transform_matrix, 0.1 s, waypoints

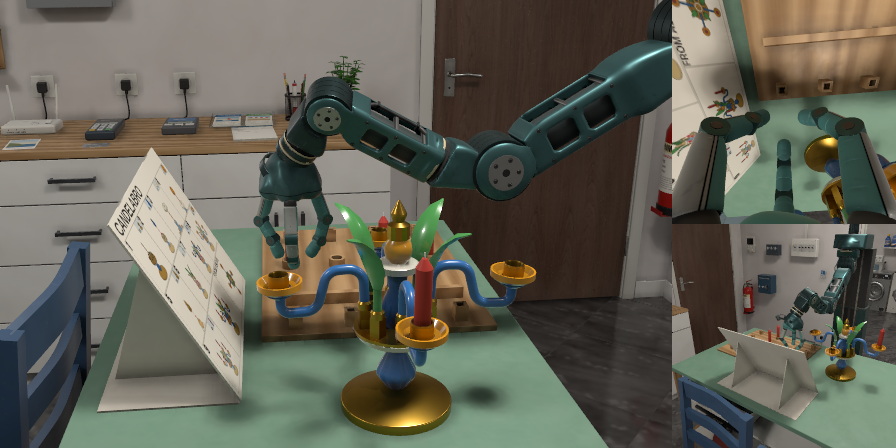R 670 6 148, -2 -2 -100, -85 53 1, 40, tips 0 -28 153, 24 14 152, -25 14 152. Base. Camera 655 1111 571, -4 -95 -32, -100 5 -1
matrix: -0.531 -0.847 -0.022 0.670 -0.847 0.531 -0.018 0.006 0.027 0.009 -1.000 0.148; gripper: 0.040; thumb: 0.000 -0.028 0.153; index: 0.024 0.014 0.152; middle: -0.025 0.014 0.152
base: 0.000 0.000 0.000

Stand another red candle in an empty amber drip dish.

matrix: -0.531 -0.847 -0.020 0.668 -0.847 0.531 -0.016 0.003 0.024 0.008 -1.000 0.149; thumb: 0.000 -0.029 0.152; index: 0.025 0.014 0.152
base: -0.031 0.002 -0.127
